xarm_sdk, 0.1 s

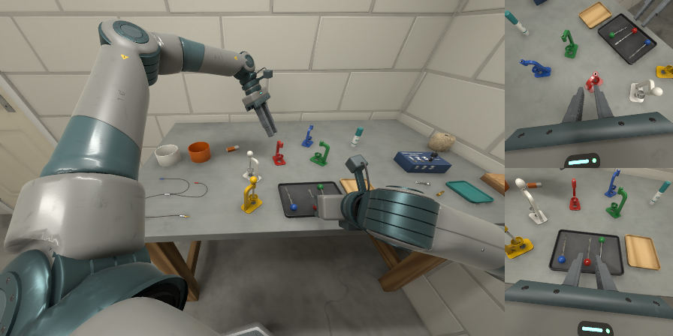R 506 54 907, 59 39 -71, 55 -84 0, 28. L 698 321 971, 5 -50 -87, -99 -11 0, 25. Camera 128 48 1287, 65 42 -63, 54 -84 0
right.set_servo_cartesian([505.8, 54.3, 906.8, 179.7, -45.1, 33.4])
right.set_gripper_position(187)
left.set_servo_cartesian([698.1, 321.1, 971.0, 179.9, -30.0, -83.8])
left.set_gripper_position(164)

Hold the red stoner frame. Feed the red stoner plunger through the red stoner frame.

right.set_servo_cartesian([507.6, 55.7, 898.9, 179.7, -45.1, 33.4])
left.set_servo_cartesian([698.7, 316.4, 956.3, 179.9, -30.0, -83.7])
